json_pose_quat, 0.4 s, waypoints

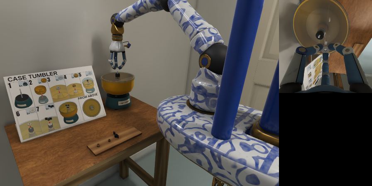R 643 1 261, 4 1 -100, -91 42 -3, 18, tips 0 -17 146, 15 8 146, -15 8 146. Base. Camera -223 613 510, 68 -63 -36, -67 -74 3
{"arm": {"position": [0.643, 0.001, 0.261], "rotation": [0.021, -0.538, 0.843, -0.006], "gripper": 0.018, "thumb": [0.000, -0.017, 0.146], "index": [0.015, 0.008, 0.146], "middle": [-0.015, 0.008, 0.146]}, "base": [0.000, 0.000, 0.000]}

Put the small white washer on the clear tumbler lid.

{"arm": {"position": [0.668, -0.020, 0.265], "rotation": [-0.002, -0.528, 0.849, -0.003], "gripper": 0.003, "thumb": [0.000, -0.005, 0.140], "index": [-0.001, -0.001, 0.137], "middle": [0.001, 0.000, 0.137]}}
